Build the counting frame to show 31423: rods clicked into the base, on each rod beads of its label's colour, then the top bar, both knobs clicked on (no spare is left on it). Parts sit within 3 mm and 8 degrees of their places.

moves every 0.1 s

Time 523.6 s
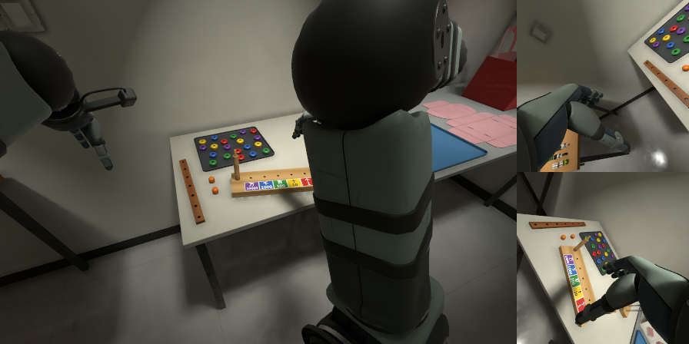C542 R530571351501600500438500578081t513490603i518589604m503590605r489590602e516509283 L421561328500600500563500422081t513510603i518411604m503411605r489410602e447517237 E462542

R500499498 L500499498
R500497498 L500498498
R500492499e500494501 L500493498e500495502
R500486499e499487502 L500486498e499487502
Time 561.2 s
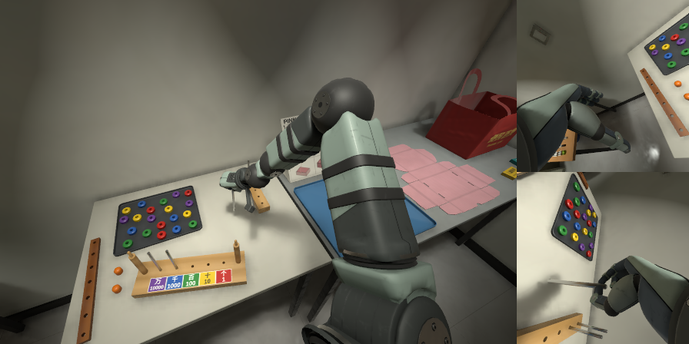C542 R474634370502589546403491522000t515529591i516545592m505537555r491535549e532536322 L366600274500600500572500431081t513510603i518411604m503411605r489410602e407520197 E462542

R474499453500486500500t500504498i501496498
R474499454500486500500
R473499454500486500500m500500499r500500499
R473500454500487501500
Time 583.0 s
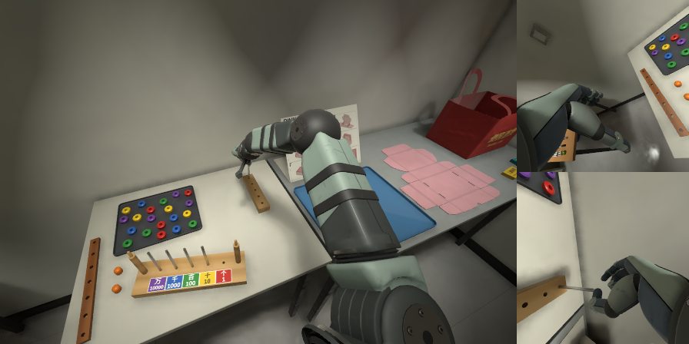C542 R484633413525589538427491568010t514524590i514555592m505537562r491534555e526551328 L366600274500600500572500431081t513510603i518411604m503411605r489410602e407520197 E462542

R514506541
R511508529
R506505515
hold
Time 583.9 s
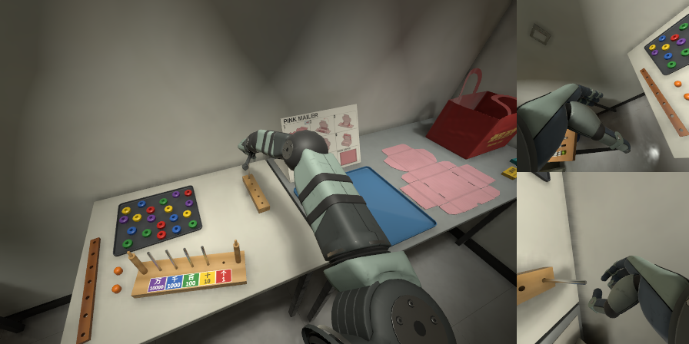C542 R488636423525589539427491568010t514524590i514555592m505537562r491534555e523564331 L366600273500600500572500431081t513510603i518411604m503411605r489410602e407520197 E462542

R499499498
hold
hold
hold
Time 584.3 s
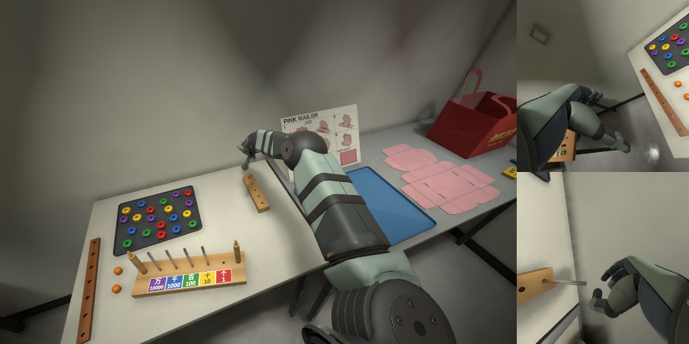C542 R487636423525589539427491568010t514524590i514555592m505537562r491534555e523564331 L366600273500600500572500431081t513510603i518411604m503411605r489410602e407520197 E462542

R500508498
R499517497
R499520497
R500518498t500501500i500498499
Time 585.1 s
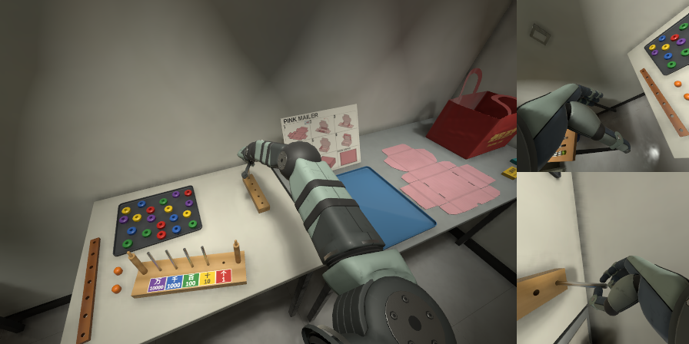C542 R487646423525589539427491568003t515528591i515550592m505537562r491534555e522571332 L366600273500600500572500431081t513510603i518411604m503411605r489410602e407520197 E462542

Ri501495500
Rt500502500i501495500
R501497499t500501500
R501490499t500501498i500498498
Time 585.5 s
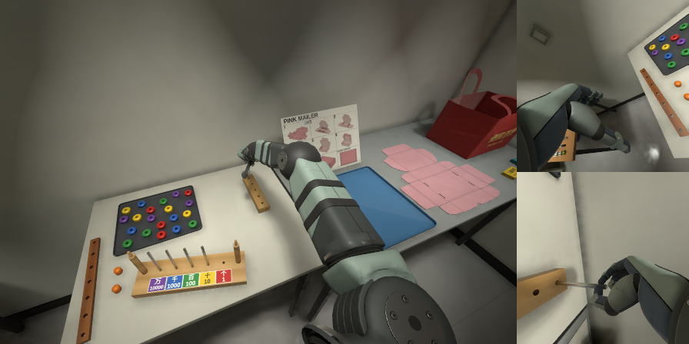C542 R487646423525589539427491568000t515529591i516546593m505537562r491534555e522571332 L366600273500600500572500431081t513510603i518411604m503411605r489410602e407520197 E462542

R501483498t500504497i500496497m500500497r500500498
R500480496t501505497
R500481493t501506498i501495498r500500497
R498486485t501505498i501496498m500500497e507481497
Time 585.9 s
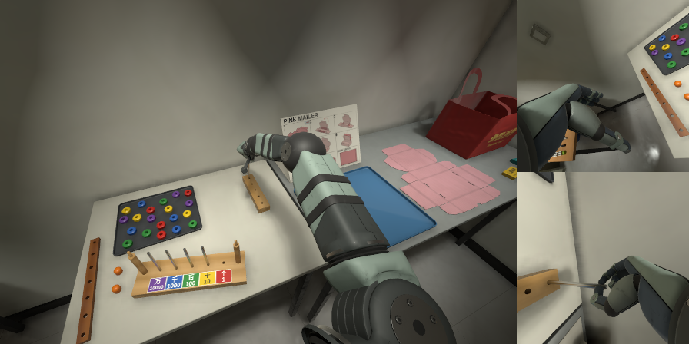C542 R487638422525589539427491568000t515529590i516545592m505537560r491534553e523564331 L366600273500600500572500431081t513510603i518411604m503411605r489410602e407520197 E462542

R496490474t500503499i500497499r500500498e509477497
R493492462m500500497r500500498
R492493454r500501498
R491494448t500504498i501496497m500500498
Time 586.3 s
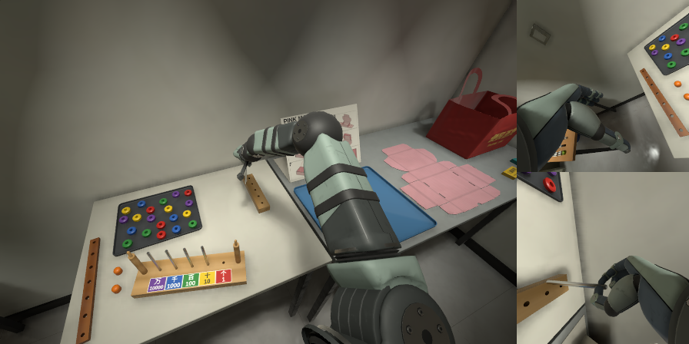C542 R484635408525589539427490568000t515529590i516545592m506537556r491534550e528551328 L366600273500600499572500431081t513510603i518411604m503411605r489410602e407520197 E462542

R491495445t500505498m500500498r500501498
R491497445t500506498i501495497
R491498445t501506497m500501498r500501498
R491498446t501507497i501493496
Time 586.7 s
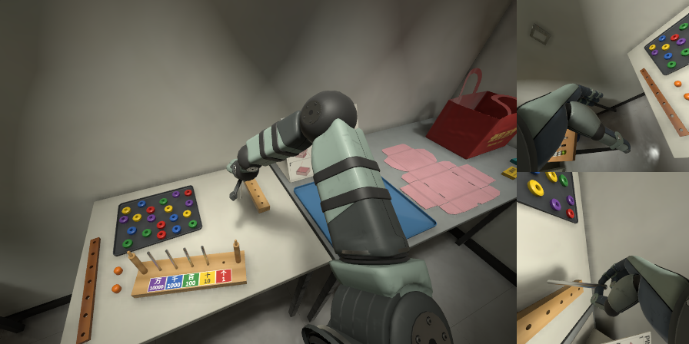C542 R481634385525588539427490568000t514529590i516545592m506537554r491535548e528541324 L366600274500600500572500431081t513510603i518411604m503411605r489410602e407520197 E462542

R491498446r500501499e490488492
R491499446t501508497i502492496
R491500446
R491501446t501507497i501493496
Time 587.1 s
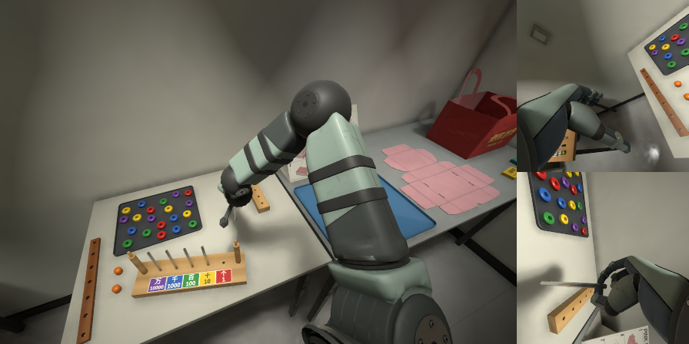C542 R477634361525589539428490568000t515530591i519545592m506538553r491536547e522536320 L366600274500600500572500431081t513510603i518411604m503411605r489410602e407520197 E462542

R491501447t501504497i498496497
R491502446t501504498i498497498
R492503447m500499501r500500501
R493505451m500499502
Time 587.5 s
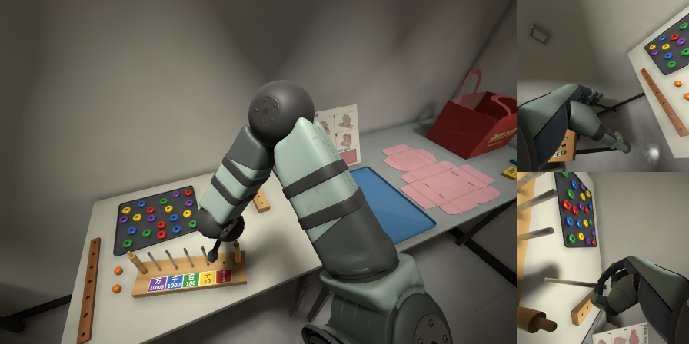C542 R473635339525588539427491568000t515529591i517545592m506538553r491536547e505534310 L366600274500600500572500431081t513510603i518411604m503411605r489410602e407520197 E462542

R494506458r500499502
R496507469
R498507480
R500505490
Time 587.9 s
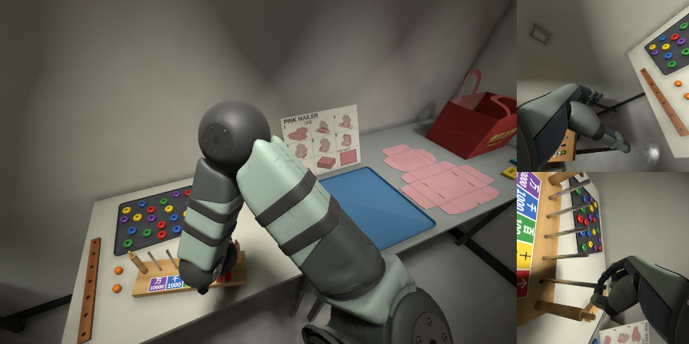C542 R471638325526588539428491568000t515529591i517545592m506537555r491535549e492536301 L366600274500600500572500431081t513510603i518411604m503411605r489410602e407520198 E462542

hold
hold
hold
hold
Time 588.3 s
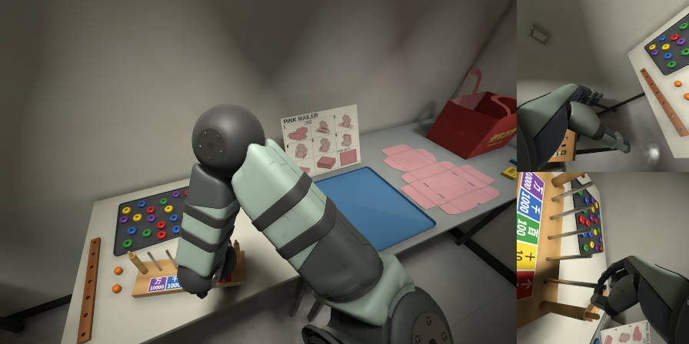C542 R471639324526588539428491569000t515529591i517545592m506537555r491535549e490536300 L366600274500600500572500431081t513510603i518411604m503411605r489410602e407520197 E462542

hold
R503500502
R504501505
R504503504
R503504503
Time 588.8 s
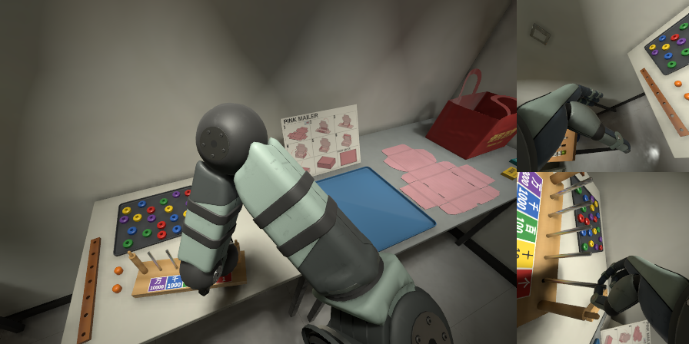C542 R472639326526589539428491569000t515529591i517545592m506537555r491535549e491537302 L366600274500600500572500431081t513510603i518411604m503411605r489410602e407520197 E462542

hold
hold
hold
R502502499
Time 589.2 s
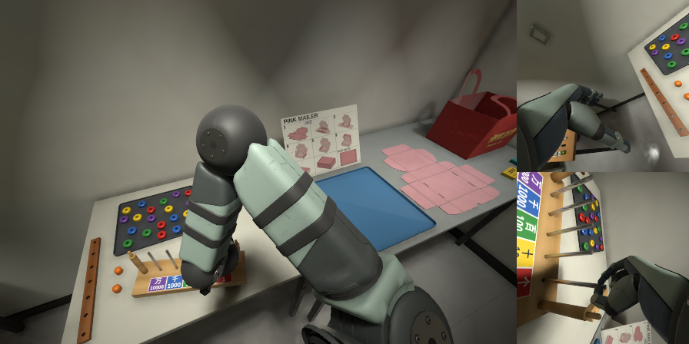C542 R472640326526588539428491569000t515529591i517545592m506537555r491535549e491538302 L366600274500600500572500431081t513510603i518411604m503411605r489410602e407520197 E462542

R502503499
R501504500
R501503500
hold
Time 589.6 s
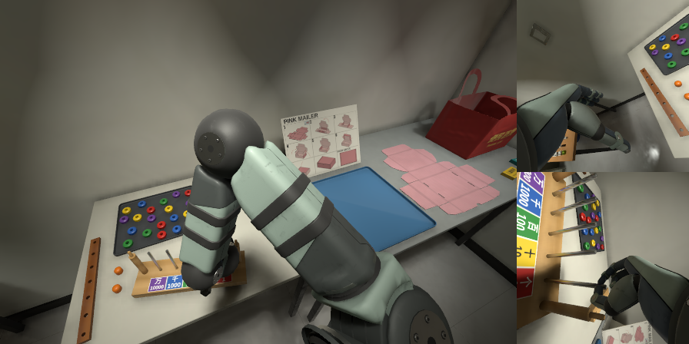C542 R472642326526588539428491568000t515529591i517545592m506537555r491535549e490539302 L366600274500600500572500431081t513510603i518411604m503411605r489410602e407520197 E462542

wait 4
R502500500
hold
hold
hold
R499503496
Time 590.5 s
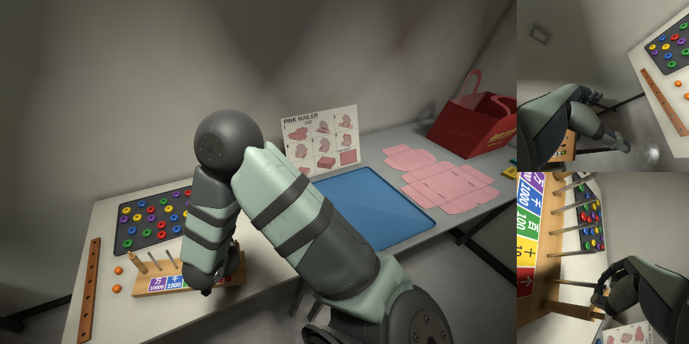C542 R472642326526588539428491568000t515529591i517545592m506537555r491535549e490539302 L366600274500600500572500431081t513510603i518411604m503411605r489410602e407520197 E462542

R497506494
R497508494
R499509496
R501510499e496513504
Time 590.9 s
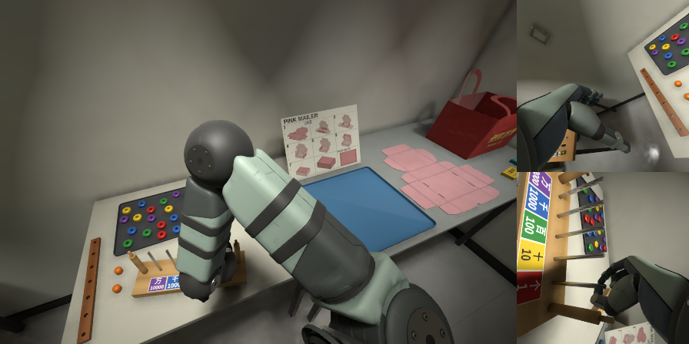C542 R471645324526588539428491569000t515529591i517545592m506537555r491535549e486543301 L366600274500600500572500431081t513510603i518411604m503411605r489410602e407520197 E462542

R502511500
R502513500i500495497
R501512500t501505498i500494496m500500499r500501499
R502511499t502506498r500501498
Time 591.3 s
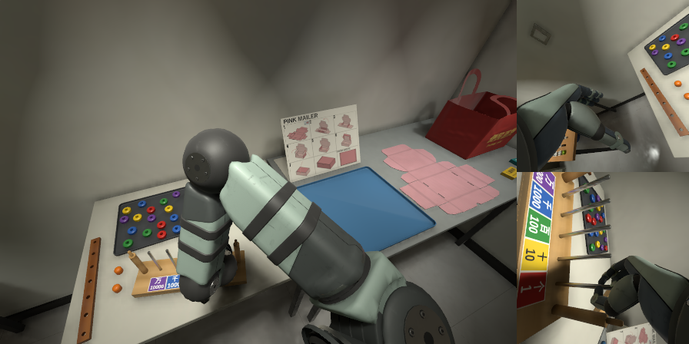C542 R470648325525588540428490568000t514529590i516545591m506538553r491535549e485546302 L366600274500600500572500431081t513510603i518411604m503411605r489410602e407520198 E462542

Rt501508497i501494497m500500501
R503506500i501493497
R503503500t501509497m500499501
R503502500
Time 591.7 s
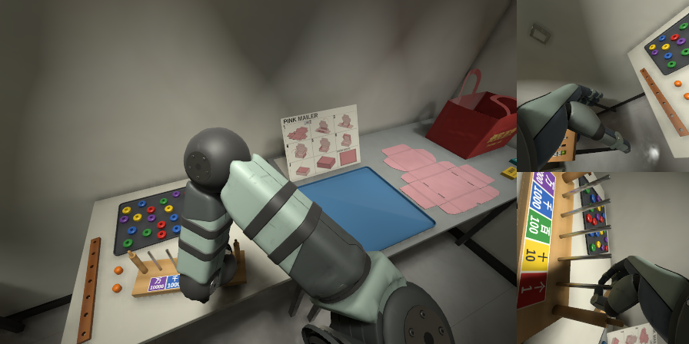C542 R470648325525589539428490568000t514528590i516544591m505539552r491536547e485545302 L366600274500600500572500431081t513510603i518411604m503411605r489410602e407520198 E462542

R503502500500500500500t501509496
Rr500500499
hold
hold
R503500500t501507497i501495497
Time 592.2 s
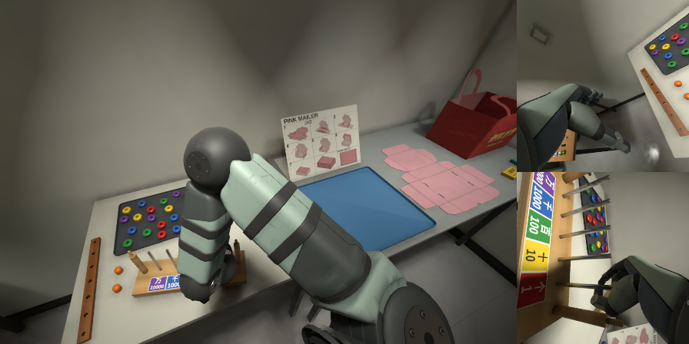C542 R471647325525589539428490568000t514528591i516544592m505538553r491536547e486545302 L366600274500600500572500431081t513510603i518411604m503411605r489410602e407520198 E462542

R503498500t501506497
Rt501506498i501496498
Rt501505498r500500501
Rt500505498m500500501
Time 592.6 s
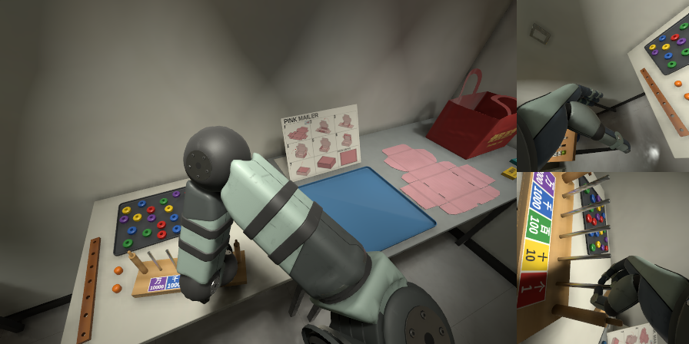C542 R471647324525589539428491568000t515529591i516545592m505538553r491536547e486545302 L366600274500600500572500431081t513510603i518411604m503411605r489410602e407520197 E462542

Rt500504498r500500502
R502499500m500500502 E502500
Rr500499501 E516503
E544509
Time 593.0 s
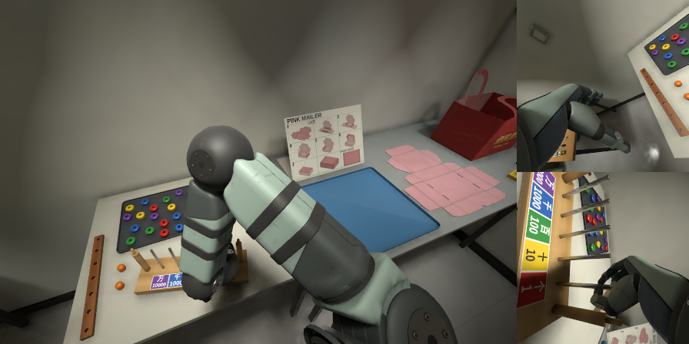C542 R474647325527589538430491571000t515529591i516545592m505538554r491535549e488545302 L368600278500600500570500428081t513510603i518411604m503411605r489410602e406520200 E463542

E578517
E609523
E630528
E639530
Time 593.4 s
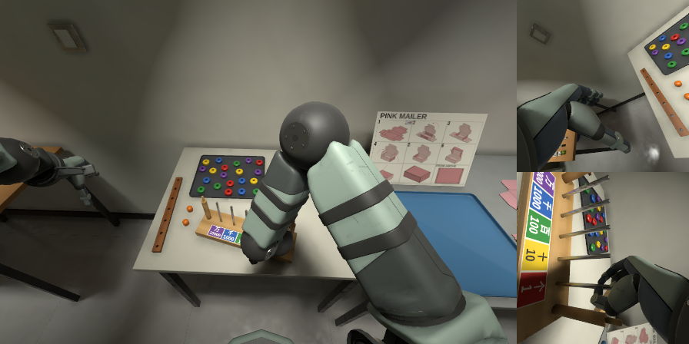C548 R522644327541589522469491594000t515529591i516545592m505538555r491535549e524542300 L406597332500600500531500405081t513510603i518411604m503411605r489410602e406517245 E490548

E635529
E617525
E587518
E552511
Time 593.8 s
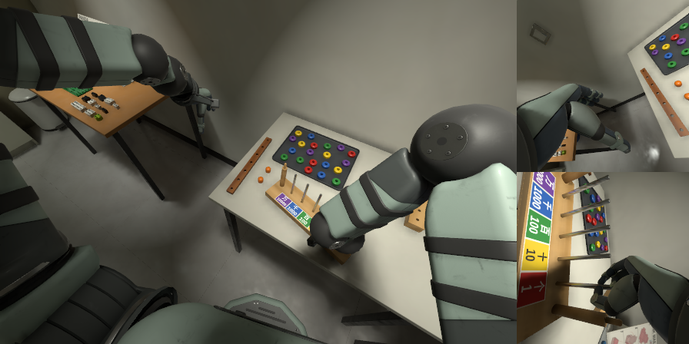C554 R566642306547589501516491598000t515529591i516545592m505538555r491535549e556540281 L466595364500600500483500401081t513510603i518411604m503411605r489410602e426515288 E518554

hold
hold
hold
hold
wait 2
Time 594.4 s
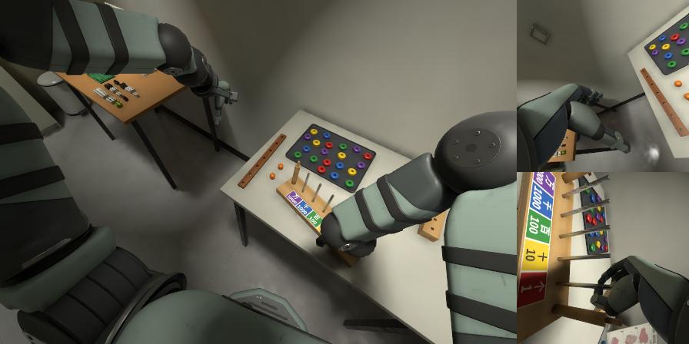C555 R571642303547589498521491597000t515529591i516545592m505538555r491535549e559539278 L474594366500600500478500402081t513510603i518411604m503411605r489410602e429515292 E521554

R501485498t500502499i500497498
R503470498500500501500t500501500i500499500
R513462497501502504500t500499500i500501500
R525463496502505509500
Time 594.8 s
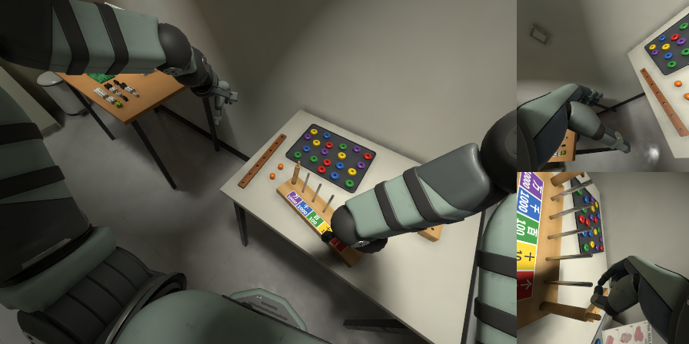C555 R573631302545589498523491597000t515529591i516544592m505538555r491535549e565529271 L474594366500600500478500402081t513510603i518411604m503411605r489410602e429515292 E521554

R534467496502507513500t500496500i499507500m500499503r500499503
R538471496503508516500t500493500i499510500m500499504r500499505e575484437
R538476495503509517500m500500505e569497434
R538478495503509517500t499498500m500500504r500500504e559507433
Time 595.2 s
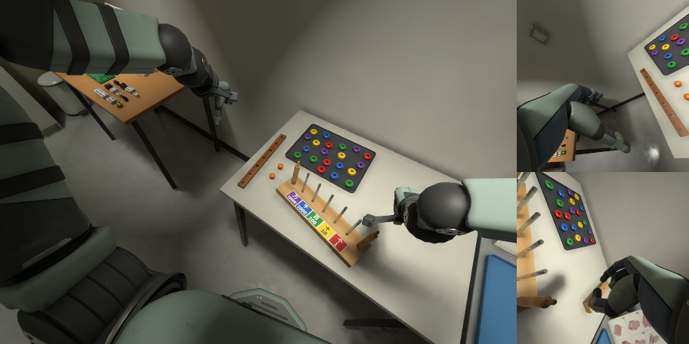C555 R587619301524597498536494593010t515523591i515554592m505537559r491534553e593521246 L473594366500600500478500402081t513510603i518411604m503411605r489410602e429515292 E521554

R540478494503509517500t500501500m500500503
R542480494503508516500
R539488495502506511500
R532497496501503506500i500500499
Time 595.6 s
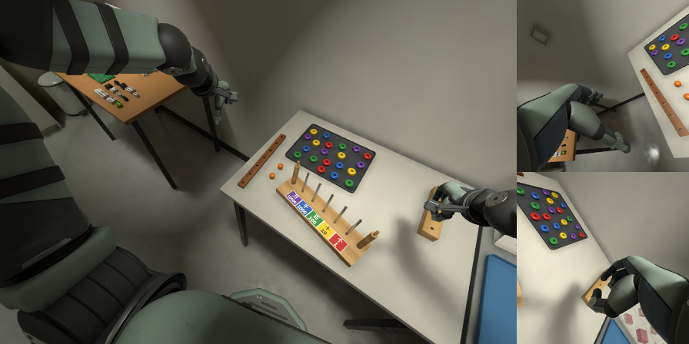C555 R604612300502600500547499588010t515524591i515555592m505537562r491534555e610528222 L473594366500600500478500402081t513510603i518411604m503411605r489410602e429515293 E521554

R518500498
R505500499
hold
hold
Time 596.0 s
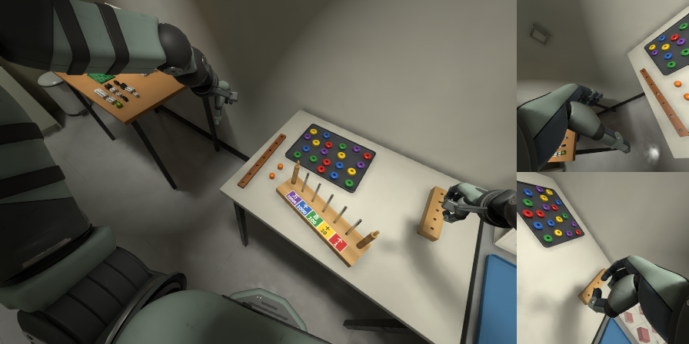C555 R608612299500600500548500588009t515524591i515555591m505537562r491534555e612530218 L473594366500600500478500402081t513510603i518411604m503411605r489410602e429515292 E521554

hold
hold
hold
hold
hold
